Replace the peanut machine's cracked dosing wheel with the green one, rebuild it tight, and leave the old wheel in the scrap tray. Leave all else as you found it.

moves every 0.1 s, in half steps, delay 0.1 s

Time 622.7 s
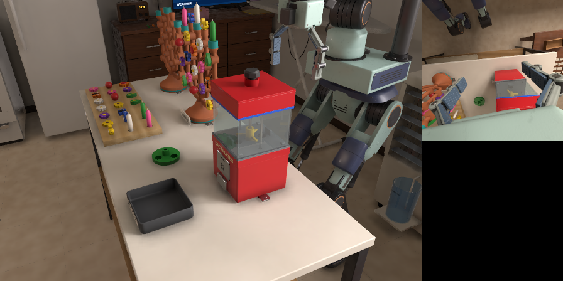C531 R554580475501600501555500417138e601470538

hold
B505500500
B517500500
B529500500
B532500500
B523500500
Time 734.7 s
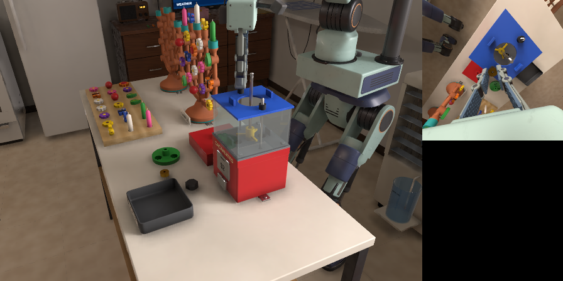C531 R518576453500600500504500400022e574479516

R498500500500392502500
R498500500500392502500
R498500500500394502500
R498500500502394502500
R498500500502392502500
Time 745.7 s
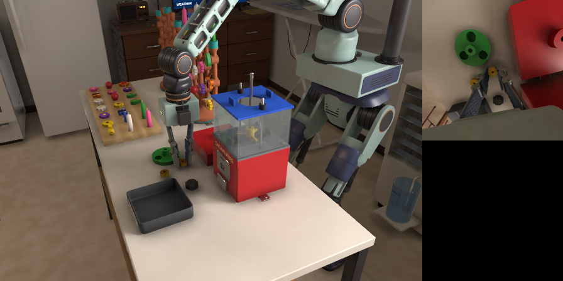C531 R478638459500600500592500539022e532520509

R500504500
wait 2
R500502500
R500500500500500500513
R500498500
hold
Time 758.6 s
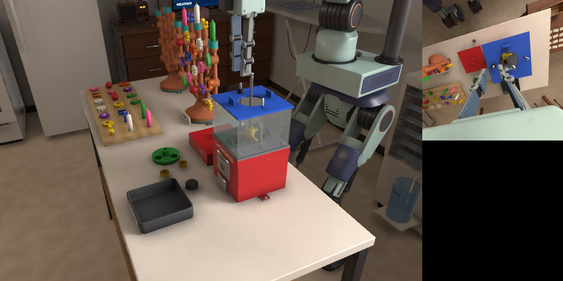C531 R517568453500600501541501409030e575479517

hold
hold
hold
R500508500
R500518500
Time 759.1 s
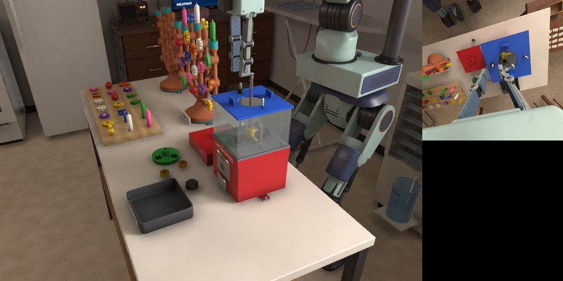C531 R517568453500600500541500409030e575479517

R502530500
R502538500
R500538500
R500534500
R500524500
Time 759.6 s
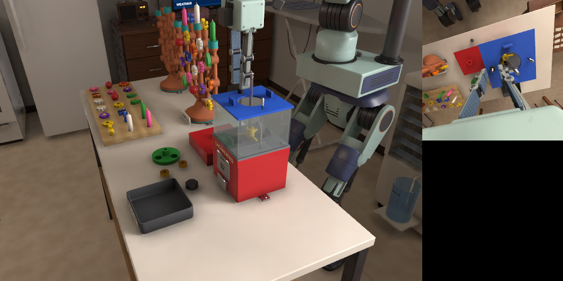C531 R517578453500600501541500409030e573480515

R500516500498500500500
R500510500
R500504500
hold
R500500500500500500477
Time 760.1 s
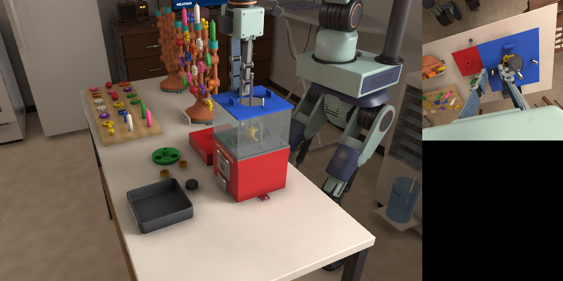C531 R517580453500600500541500409030e573480515

hold
hold
hold
hold
hold
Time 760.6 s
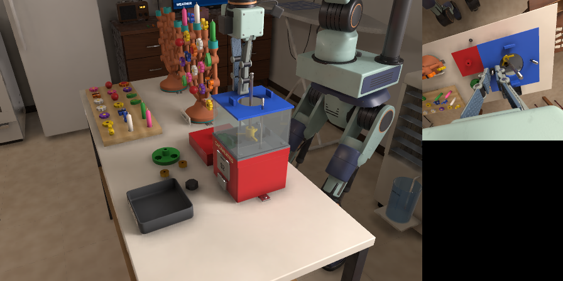C531 R517580453500600500541500409015e573480515

hold
hold
R500490500
R500482500
R500474500
R500472500
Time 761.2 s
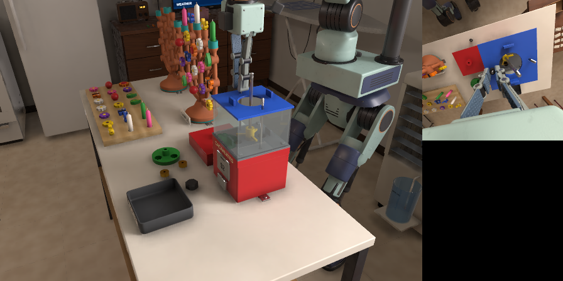C531 R517577453500600500541500409015e574480516

R500470502
R498472500
R490480499500490500500
R479486496500478500500
R463494496502464500500
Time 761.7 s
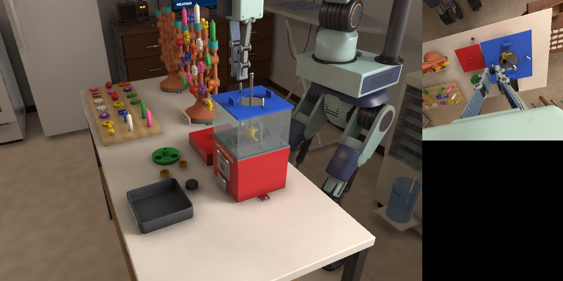C531 R515570453500600500549500413015e573480516

R451502494500450502500
R439512493500438502500
R433518494500430502500
R433528492500430500500
R435538491500434500500
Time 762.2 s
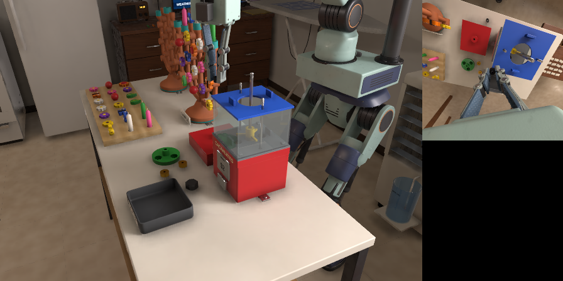C531 R499574451501600500588500453015e560488512

R441552493500440502500
R447566494498446502500
R455580495498452502500
R461590494500460502500
R467596496500468502500
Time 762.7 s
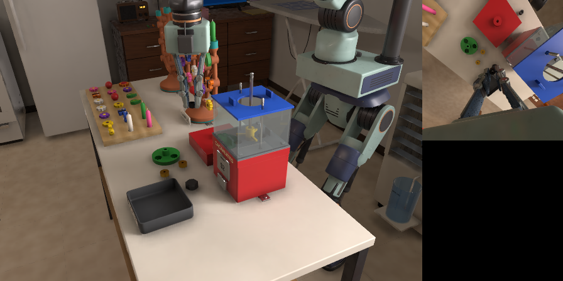C531 R485593450501600500600499500015e547501508

R473602495498474502500
R481600496498482502500
R488600499500488502500
R494594499500494500500
R498592500
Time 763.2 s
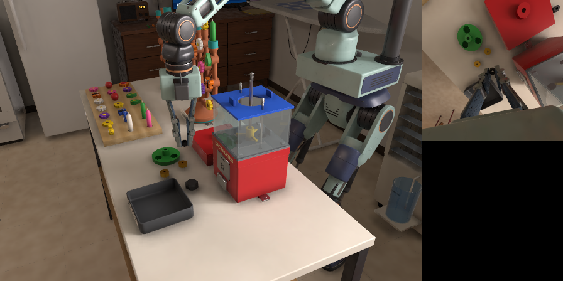C531 R481620449500600500599499516015e539514505

R498582500
R500570500
R500552500
R500538500
R500522500
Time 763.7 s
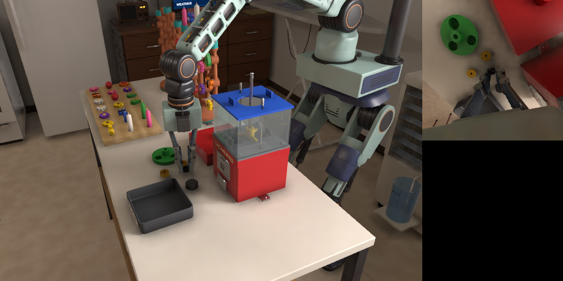C531 R481638449500600500599500516015e535523502

R500514500
hold
hold
R500502500500500500515
R500500500
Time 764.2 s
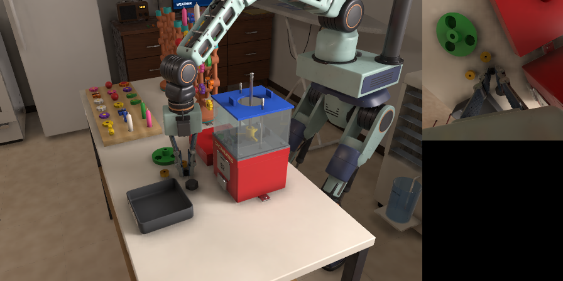C531 R481639449500600500599500516015e535524502

hold
R500496500
R500490500
R502480500
R502464500
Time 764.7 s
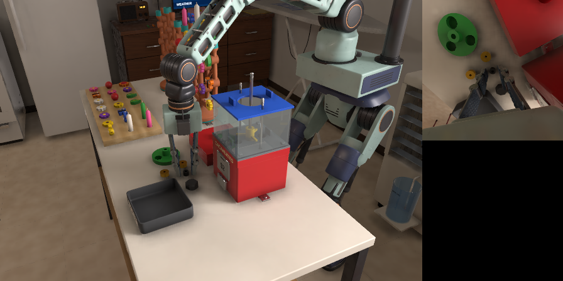C531 R481637449500600500599500516030e535523502

R500444500
R500418500
R500396500
R500386502
R500390502
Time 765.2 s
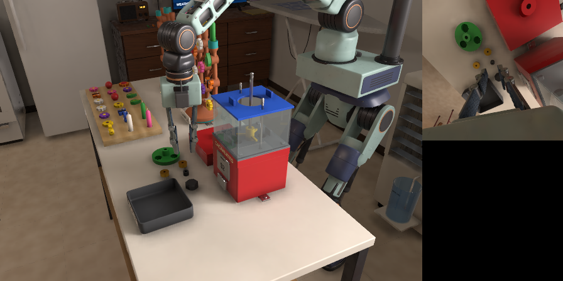C531 R481614449500600500599500516030e540511506

R500390500
R502386500
R502390500
R504396500500498500540
R514416498500496500540
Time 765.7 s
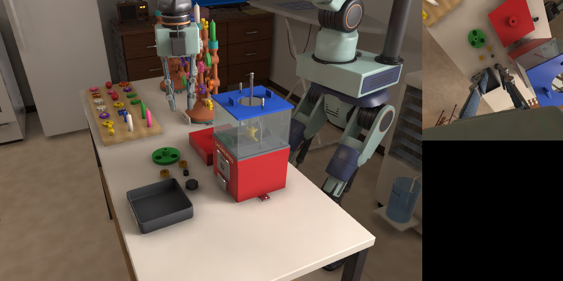C531 R481584449500600500599500517030e545502509

R528436495500496500540
R547460490502492500540
R563476489502488500540
R579488485500486500540
R587496484500484498540
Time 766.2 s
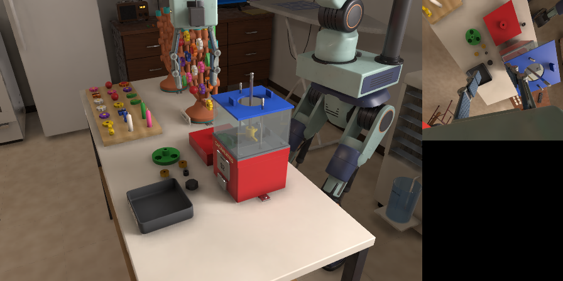C531 R495573446499600500597501525073e554492511

R591502483500484498540
R591508483500484500538
R583510484500486500500
R571510488502488498500
R553510490502490498500
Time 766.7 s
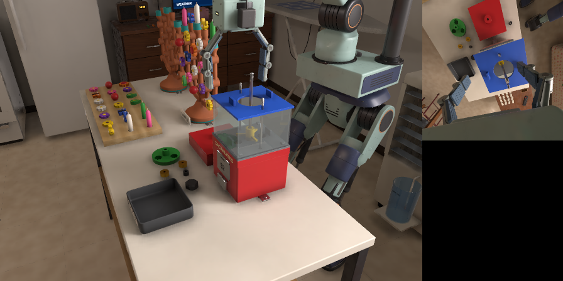C531 R518574442500600500592500538122e565484514

R535508492
R518504496500498500500
hold
hold
hold
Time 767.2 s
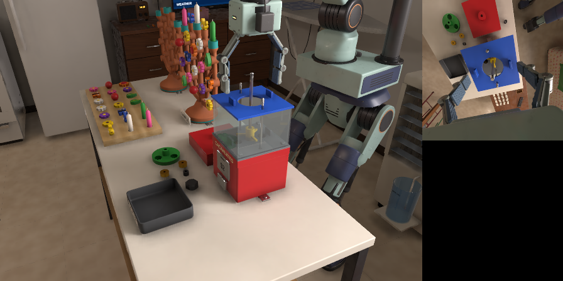C531 R523575441499600500591500541122e567483514

hold
R498506500
R498514500
R500522502
R500524500
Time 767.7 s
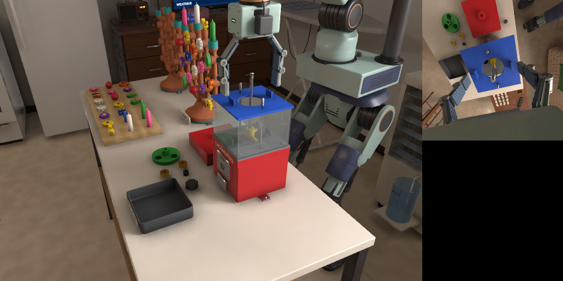C531 R523578441500600500591500541122e567484514

R500520500500498498500
R500514500
R500508500
R500504500
hold
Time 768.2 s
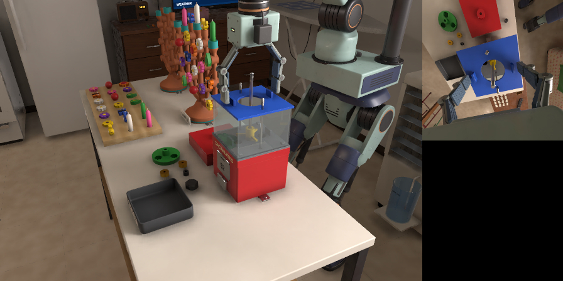C531 R523582441501600500591499542122e565484513

hold
R500500500500502500472
hold
hold
hold
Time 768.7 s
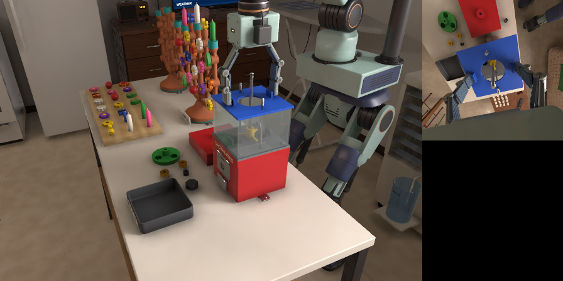C531 R523582441501600500591499541105e565484513

hold
hold
hold
hold
R500492500
R500480500
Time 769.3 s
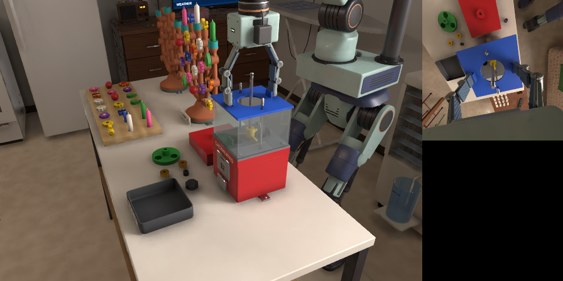C531 R523581441501600500591499541105e566484513

R500464500
R500454500
R500446500
R500440500
R500438502
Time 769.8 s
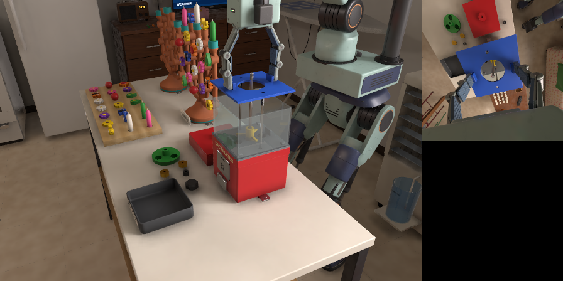C531 R522568441500600500591500541105e568482515

R502444500
R509458491
R518468480
R529480468
R537490457
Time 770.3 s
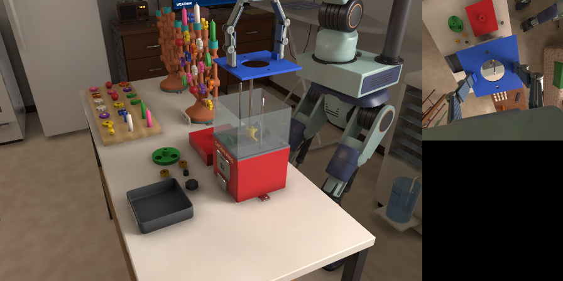C531 R526557437501600500591500541105e569482514

R544502449
R552512442
R553528439498498500500
R551540440
R549556440
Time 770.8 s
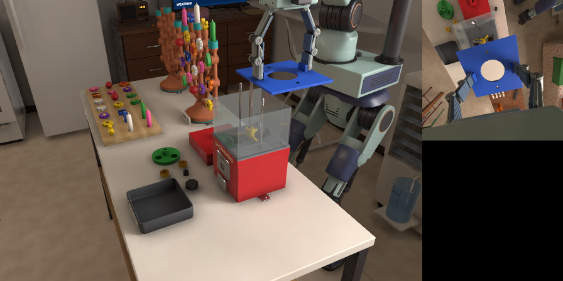C531 R539563422500600500591500541105e571487504

R550570442
R542582449500500500500
R539590455
R534598462
R528600467
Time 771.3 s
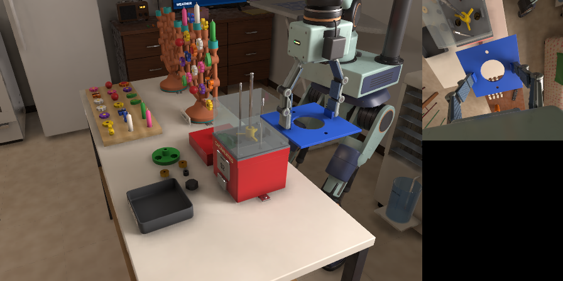C531 R551586408500600501591500541105e572496491

R521602473
R518606478
R512606484
R509602489
R505598493
